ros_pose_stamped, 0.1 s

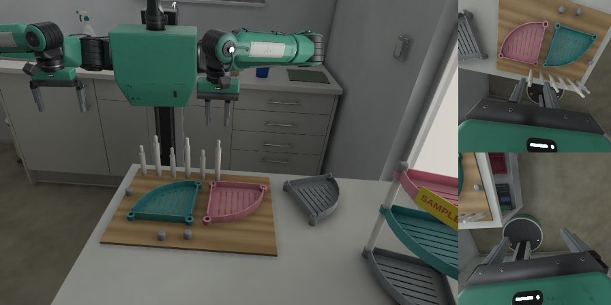R 433 -251 235, 0 0 -100, 0 -100 0, 110. L 561 219 254, 0 0 -100, -8 -100 0, 38. Base. Camera 1355 165 631, -85 10 -52, 9 99 5
right_pose: {position: {x: 0.4330, y: -0.2514, z: 0.2350}, orientation: {x: -1.000, y: 0.000, z: 0.001, w: 0.001}}
right_gripper: {position: 0.1100}
left_pose: {position: {x: 0.5615, y: 0.2187, z: 0.2543}, orientation: {x: -0.999, y: 0.041, z: 0.000, w: 0.000}}
left_gripper: {position: 0.0382}
base: {forward: 0.0000, left: 0.0000, turn_left: 0.000}

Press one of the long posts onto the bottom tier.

right_pose: {position: {x: 0.4333, y: -0.2513, z: 0.2348}, orientation: {x: -1.000, y: 0.000, z: 0.001, w: 0.000}}
left_pose: {position: {x: 0.5224, y: 0.2269, z: 0.2245}, orientation: {x: -0.998, y: 0.058, z: 0.004, w: 0.001}}
base: {forward: 0.0001, left: 0.0000, turn_left: 0.000}
